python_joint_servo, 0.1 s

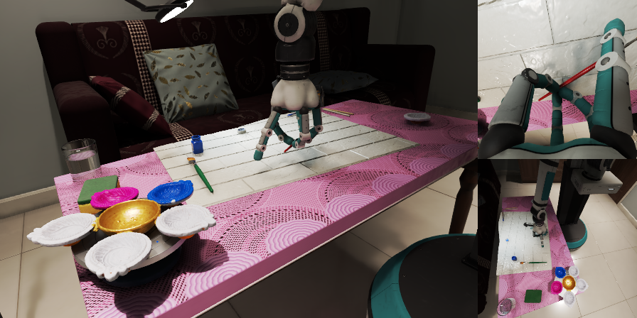R joints 61 54 109 0 17 -172, 285 -411 47, 0 0 -100, -34 94 0, 3, tips 0 -8 133, 100 -32 140, 6 8 133, -7 9 134, -95 -31 143. Torso joints 554. Camera 719 95 303, -46 -80 -39, -85 52 -6
arm.servo_j([1.071, 0.940, 1.896, 0.008, 0.301, -2.994])
arm.gripper.move(0.003)
arm.move_thumb(0.000, -0.008, 0.133)
arm.move_index(0.100, -0.032, 0.140)
arm.move_middle(0.006, 0.008, 0.133)
arm.move_ring(-0.007, 0.009, 0.134)
arm.move_little(-0.095, -0.031, 0.143)
torso.move(0.554)

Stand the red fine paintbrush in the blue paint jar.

arm.servo_j([1.070, 0.933, 1.900, 0.008, 0.305, -2.994])
arm.gripper.move(0.000)
arm.move_thumb(0.000, -0.004, 0.130)
arm.move_middle(0.003, 0.004, 0.129)
arm.move_ring(-0.003, 0.004, 0.130)
arm.move_little(-0.092, -0.030, 0.144)
